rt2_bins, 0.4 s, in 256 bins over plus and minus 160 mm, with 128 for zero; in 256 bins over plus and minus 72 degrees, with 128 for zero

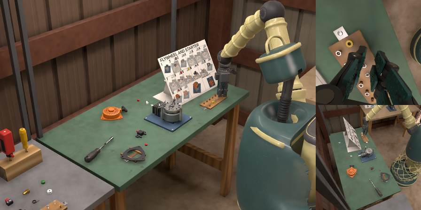R 644 -526 51, 0 0 -100, -72 69 0, 19. Base. Camera -518 1448 1279, 56 -66 -50, -77 -64 0

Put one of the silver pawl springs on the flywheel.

0 132 130 122 129 127 127 211 128 128 128
